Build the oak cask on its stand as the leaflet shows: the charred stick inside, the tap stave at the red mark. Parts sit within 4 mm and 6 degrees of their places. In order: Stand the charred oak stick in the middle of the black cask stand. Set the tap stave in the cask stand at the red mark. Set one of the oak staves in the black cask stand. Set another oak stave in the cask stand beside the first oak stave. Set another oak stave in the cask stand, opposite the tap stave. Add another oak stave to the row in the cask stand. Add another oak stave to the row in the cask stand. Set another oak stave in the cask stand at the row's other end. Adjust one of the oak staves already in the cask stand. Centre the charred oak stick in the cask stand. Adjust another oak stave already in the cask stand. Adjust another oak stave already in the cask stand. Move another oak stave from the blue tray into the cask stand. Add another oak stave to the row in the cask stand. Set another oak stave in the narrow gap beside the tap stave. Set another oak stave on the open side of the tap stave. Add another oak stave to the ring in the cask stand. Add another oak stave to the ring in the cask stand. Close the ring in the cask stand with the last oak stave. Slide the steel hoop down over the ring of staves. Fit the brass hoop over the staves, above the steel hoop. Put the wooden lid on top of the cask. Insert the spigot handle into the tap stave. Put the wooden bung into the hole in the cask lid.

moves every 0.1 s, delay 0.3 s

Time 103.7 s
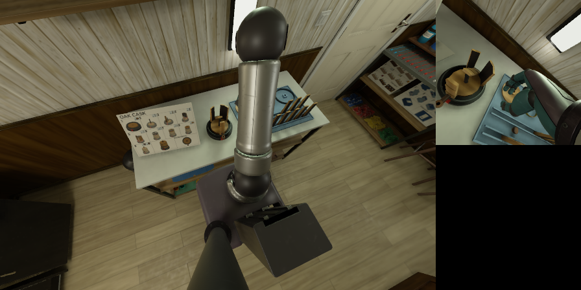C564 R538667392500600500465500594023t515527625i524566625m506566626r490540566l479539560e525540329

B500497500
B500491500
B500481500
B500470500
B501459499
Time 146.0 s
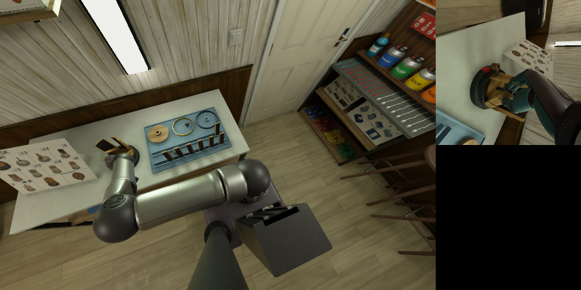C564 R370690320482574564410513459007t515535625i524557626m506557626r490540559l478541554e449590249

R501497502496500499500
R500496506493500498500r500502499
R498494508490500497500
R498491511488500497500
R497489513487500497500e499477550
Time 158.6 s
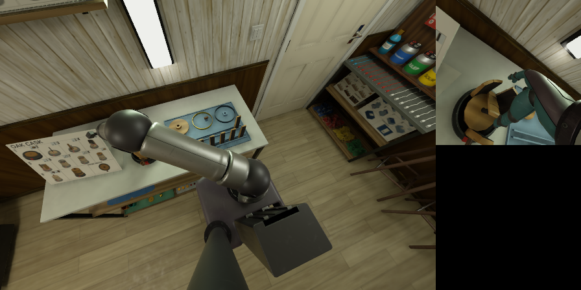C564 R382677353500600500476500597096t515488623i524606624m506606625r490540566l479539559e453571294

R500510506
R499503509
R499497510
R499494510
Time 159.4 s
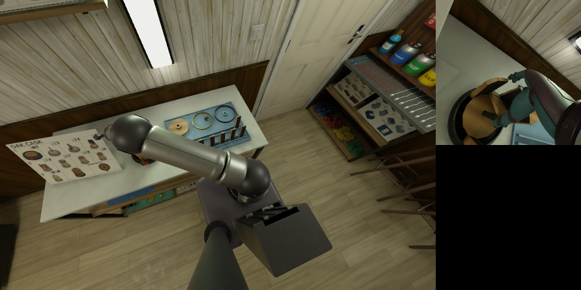C564 R381686357500600500476500597096t515488623i524606624m506606625r490540566l479539559e451578296

R498495510i500493501m500495500
R499496510t500501500i500494500m500495500
R499497509i500495500m500495500
Ri500496500m500495500
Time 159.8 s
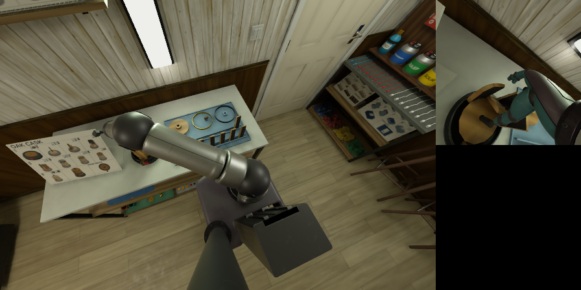C564 R380684360500600500476500597093t515495624i524602625m506603625r490540566l479539559e451578299

Ri500495500m500495500
Ri500495500m500495500
Ri500495500m500495500
Ri500495500m500495500
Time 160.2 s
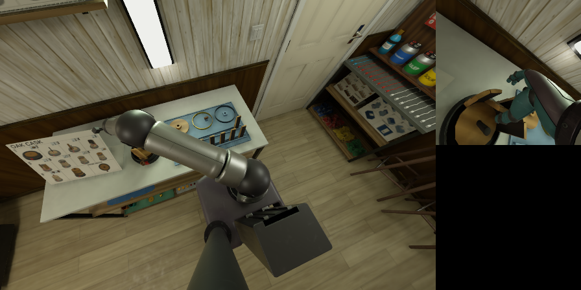C564 R379683364500600500476500597085t515496624i524595625m506597625r490540566l479539559e451579301

Ri500495500m500495500
Ri500495500m500495500
R501500500i500495500m500495500
Ri500495500m500495500
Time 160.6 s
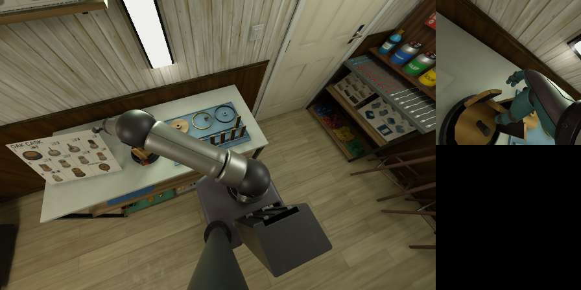C564 R379683364500600500476500597080t515495624i524589625m506591625r490540566l479539559e451579301

Ri500495500m500495500
Ri500495500m500495500
R502499499i500495500m500495500
Ri500495500m500495500
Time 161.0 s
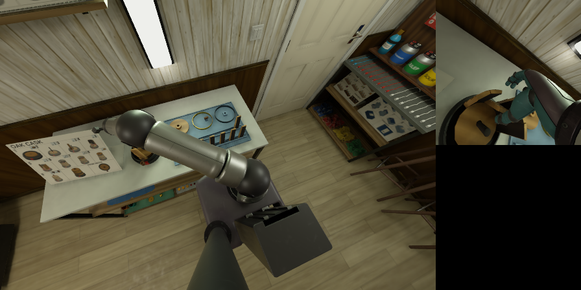C564 R379683364500600500476500597074t515495624i524583625m506585625r490540566l479539559e451580301

Ri500495500m500495500
Ri500495500m500495500
Ri500495500m500495500
R501500499i500495500m500495500
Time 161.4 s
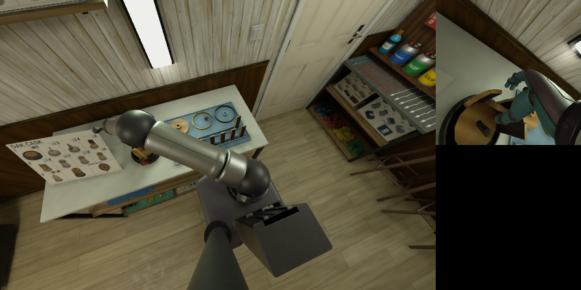C564 R379683364500600500476500597067t515496624i524577625m506579625r490540566l479539559e451580301

Ri500495500m500495500
Ri500495500m500495500
Ri500495500m500495500
Ri500495500m500495500
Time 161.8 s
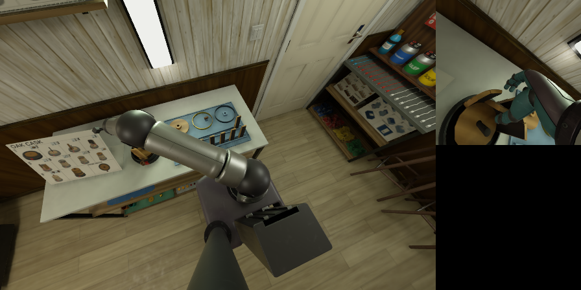C564 R379683364500600500476500597061t515496624i524571625m506573625r490540566l479539559e451580301

Ri500495500m500495500
Ri500495500m500495500
Ri500495500m500495500
R502500500i500494500m500495500
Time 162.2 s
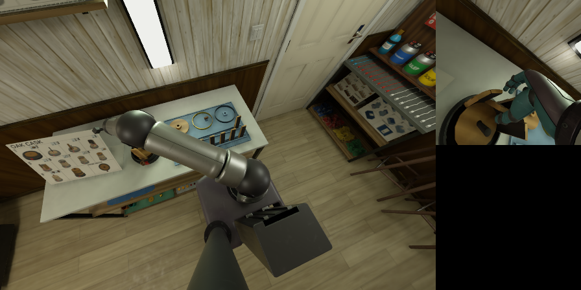C564 R379684364500600500476500597055t515496624i524565625m506567625r490540566l479539559e451580301

Ri500494500m500495500
Ri500494500m501495500
Ri500494500m501495500
Rm500495500
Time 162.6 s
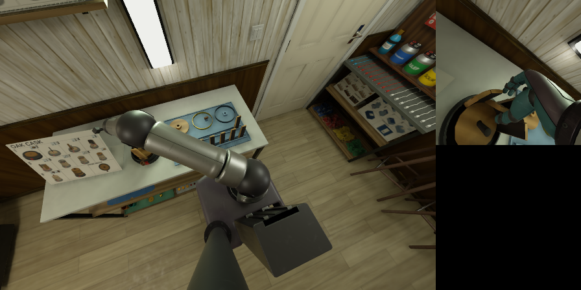C564 R379684364500600500476500597049t515496624i524559626m506561625r490540566l479539559e451580301

R501499499m500495500
Rt500506501i499497499m500499499
Rt500510501i499496498m500498498r500500497l500500498
Rt500506500i500500499m500498500r500501500l500500501
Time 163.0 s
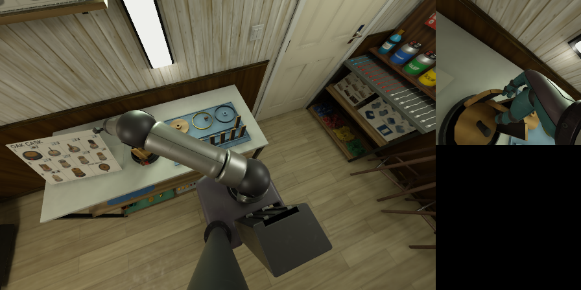C564 R379684364500600500476500597043t515496624i524552626m507555625r490540566l479539559e451580301

Rt500503500
Rt500504499i501503501m500499501
Rt500506500
Rt500508500
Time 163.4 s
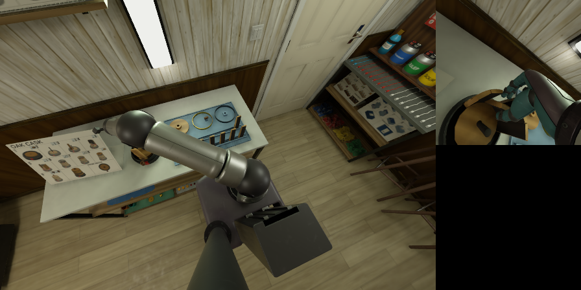C564 R379684364500600500476500597031t515503625i523548624m506552624r490540565l479539558e451580301

R502500499t500513500r500499500
Rt500513500
Rt500512500
R501499499t500510500
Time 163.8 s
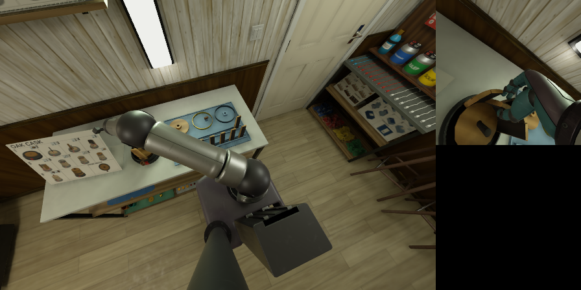C564 R379684364500600500476500597027t515508624i524551625m506550625r490541566l479539560e451580301

Rt500509500
Rt500508500
Rt500508500
Rt500505499m500498499l500500499
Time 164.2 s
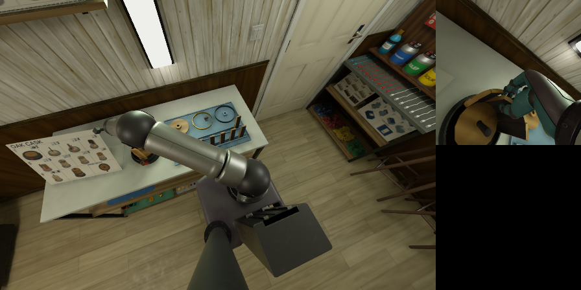C564 R379684364500600500476500597013t515522625i524551625m506551625r490540566l479539560e451580301

R501498501499500500500t500508498i499496499m499495498r500501498l500500498
R500497502498501499500i498495498r500500497l500500497
R500497504497502498500t500509498i498494498m499494497
R501497505496503498500m500494498r500500497l501500497
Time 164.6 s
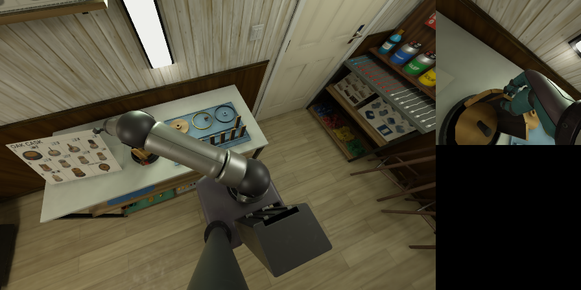C564 R379684364500600500476500597008t515529625i524552626m507551626r490540566l479539560e451580301

R502498505496503498500m500495498r500500497
R503499503498503499500l501501498
R503500501499503500500r500500497l500500498
hold
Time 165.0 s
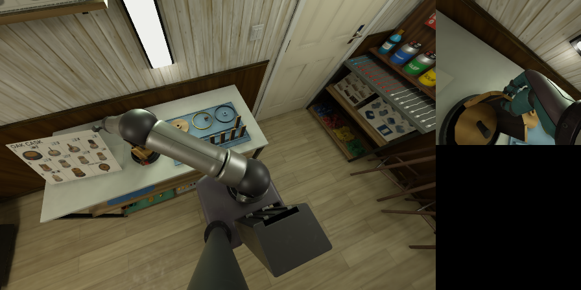C564 R379684365502600497478503597007t515529625i523550625m506550625r491540563l479539557e452581304

R501500499l500500498
R501501500500500500500r499501498
hold
hold
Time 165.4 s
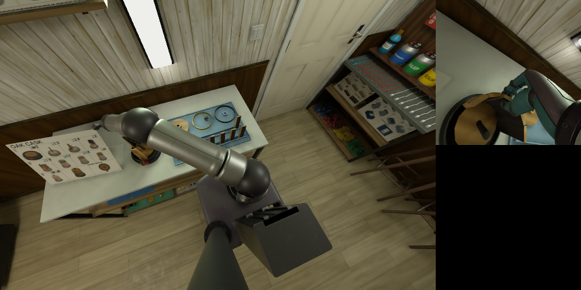C564 R379684365502600495481506598007t515528625i523550625m506550626r491540560l479540554e452582305

Ri499496499r500502499l500501499
hold
hold
hold
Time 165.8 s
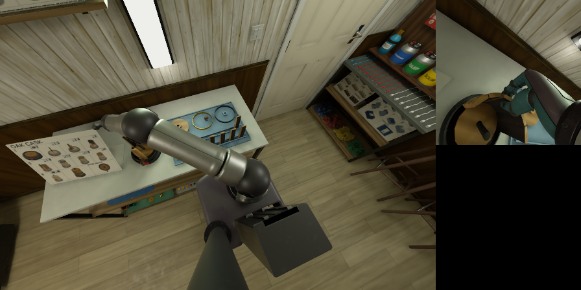C564 R379684366502600495481506598007t515528625i523550625m506550626r490541558l479540553e452583305

Rt500504499i500498499m500498499
Rt500499500i500501500m500501500
Rt500498500i500503500m500503500
Rt500496500i500505500m500505500
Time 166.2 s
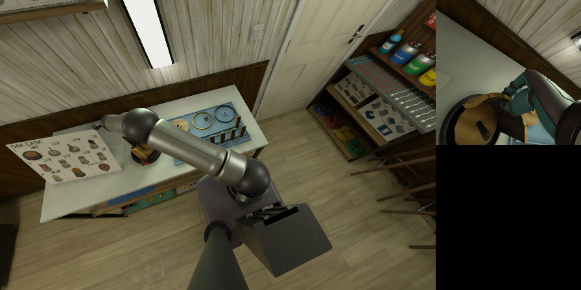C564 R379684366502600495481506598007t515528625i523550626m506550626r490542557l478541552e452583305

Rt500490499i500516500m500518500r500500502l500499502
R501499499i500519500m500519500l500500503
Rt500497500i500515500m500514500r500498506l500499503
Rt500503500
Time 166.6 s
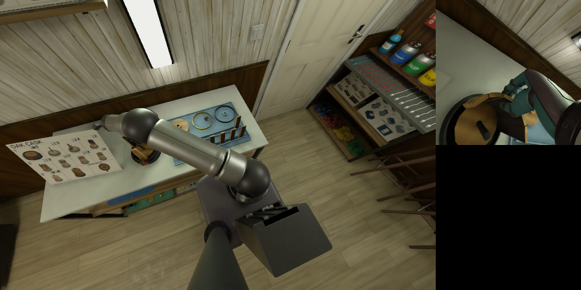C564 R379685366503600495481506598013t515525625i523553625m507554626r490542557l478541552e452583305

Rt500505500r500499504l501498503
Rr500500502l501498503
R502499499r500500502
R502499497r500500502l500500502
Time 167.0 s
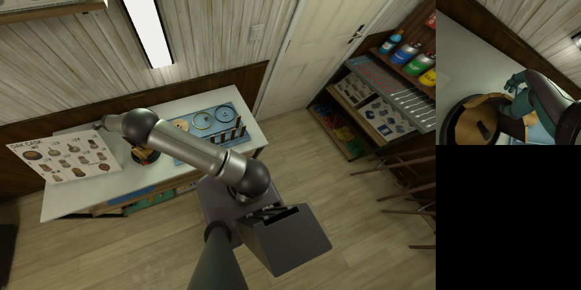C564 R379685365502600495481506598035t515521624i524570625m507570626r490540563l478540555e452583305

R503499496
R502499495
hold
R502498498l500500501
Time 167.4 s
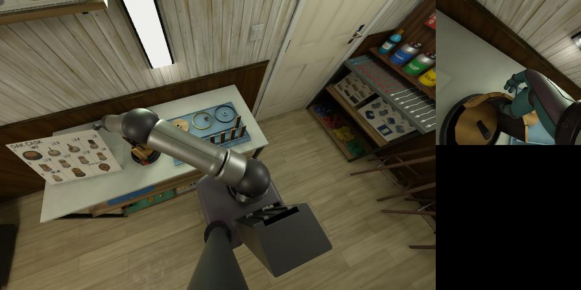C564 R379685365502600495481506598032t515523624i524570625m507570626r490540565l479538558e452583305

hold
hold
hold
R502490499501498501500
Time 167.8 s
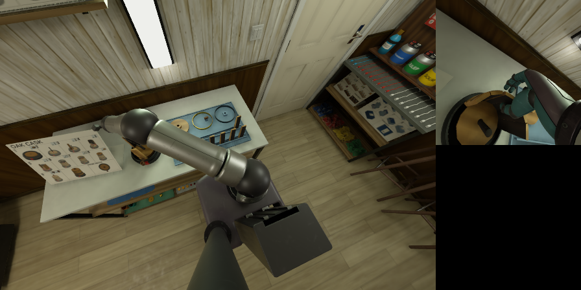C564 R379685364502600495481506598032t515523624i524570625m507570626r490541566l479539559e452582304

R502481498503497501500
R503471494504496502500
R505470486504496502500
R508477471503497502500
R511488458
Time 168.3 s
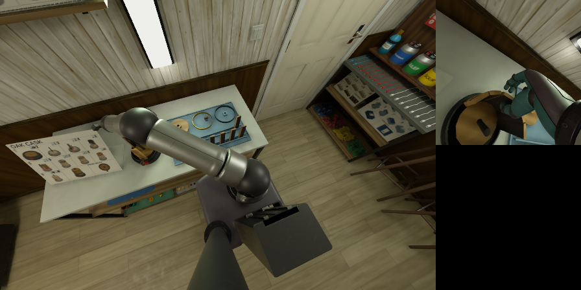C564 R379682364502600496480504598032t515523624i524570625m507570626r490541566l478539560e452580304

R512499454
R511505459e500490474
R509510473
R506513485
